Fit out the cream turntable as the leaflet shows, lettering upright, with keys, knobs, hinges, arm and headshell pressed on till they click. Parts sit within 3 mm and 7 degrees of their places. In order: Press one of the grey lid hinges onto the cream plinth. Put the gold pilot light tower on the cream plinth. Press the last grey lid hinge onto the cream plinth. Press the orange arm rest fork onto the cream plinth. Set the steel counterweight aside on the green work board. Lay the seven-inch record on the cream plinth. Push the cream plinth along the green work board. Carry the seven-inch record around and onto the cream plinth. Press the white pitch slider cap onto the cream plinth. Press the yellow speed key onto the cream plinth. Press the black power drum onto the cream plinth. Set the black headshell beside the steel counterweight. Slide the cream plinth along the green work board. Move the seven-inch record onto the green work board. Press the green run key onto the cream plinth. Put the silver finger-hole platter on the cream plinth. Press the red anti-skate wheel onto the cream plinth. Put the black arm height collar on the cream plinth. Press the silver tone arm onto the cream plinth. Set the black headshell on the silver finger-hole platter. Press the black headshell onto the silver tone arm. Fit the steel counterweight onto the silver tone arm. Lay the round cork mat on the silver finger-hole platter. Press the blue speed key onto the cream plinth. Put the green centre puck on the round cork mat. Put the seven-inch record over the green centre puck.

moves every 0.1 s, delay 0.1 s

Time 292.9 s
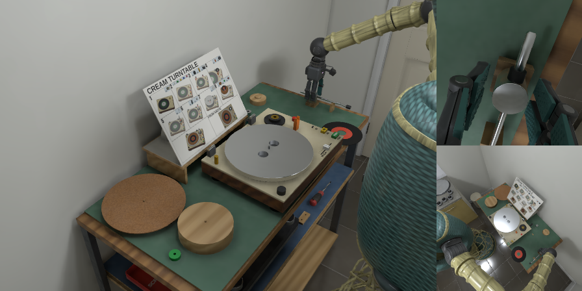C537 R613746671500600499561500579054e696625609

hold
hold
hold
hold
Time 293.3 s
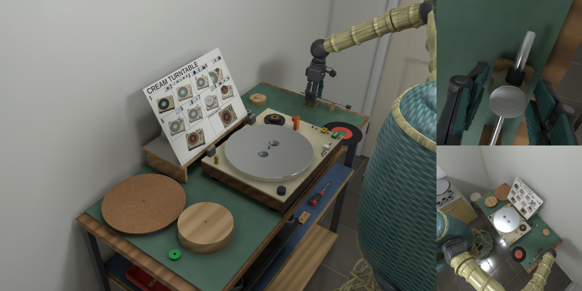C537 R614747671500600499561501579054e696626609

hold
R498498498
hold
hold
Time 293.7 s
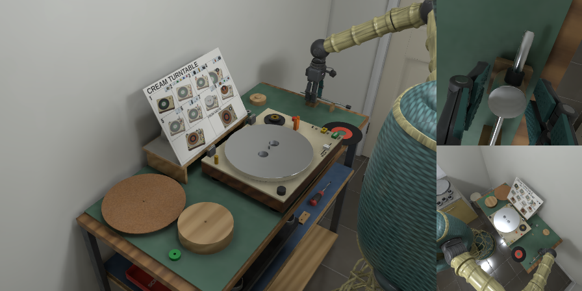C537 R614747671500600499561501579054e696626609

hold
hold
R500499499500500500460
R500500500500500500460
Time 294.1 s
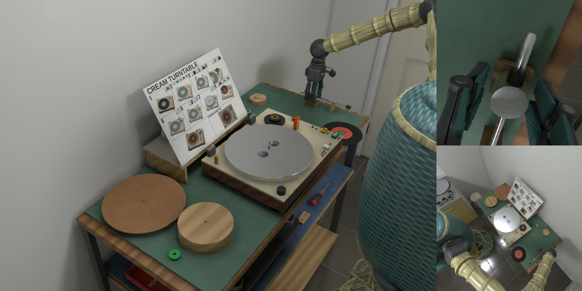C537 R613747671500600500561500579054e696626609

R501500500500500500460
R500500499500500500463e503504500
Re502503500
hold
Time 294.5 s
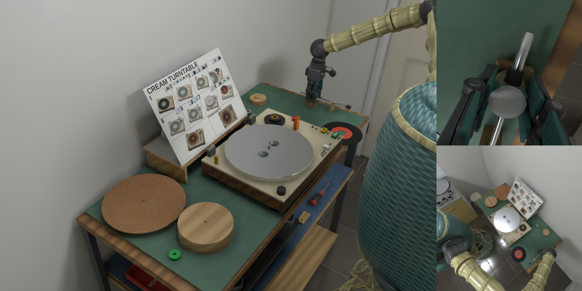C537 R614746671500600499561501579036e696627609

R499494498
R498484497
R491477489
R479477473e499486496
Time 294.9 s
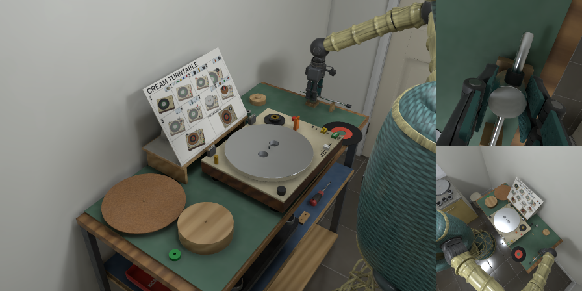C537 R613744671500600500561500579036e697626608

R469478460e492483497
R463478454500501499500e486480497
R461477451e483480497
R460477450e481481497
